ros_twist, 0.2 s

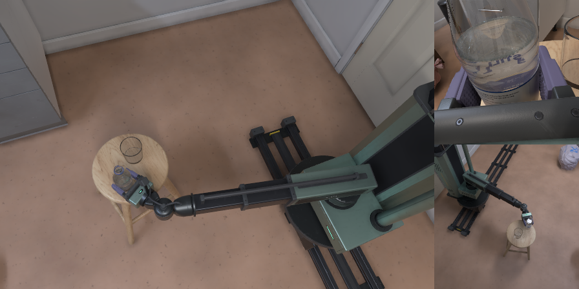R 838 -301 540, 56 -83 -1, -83 -56 0, 61. Camera 786 153 1730, -24 -35 -90, -92 38 10

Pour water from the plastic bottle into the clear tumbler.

twist: {linear: {x: 0.000, y: 0.000, z: 0.000}, angular: {x: 0.00, y: 0.00, z: 0.00}}
gripper: {position: 0.054}
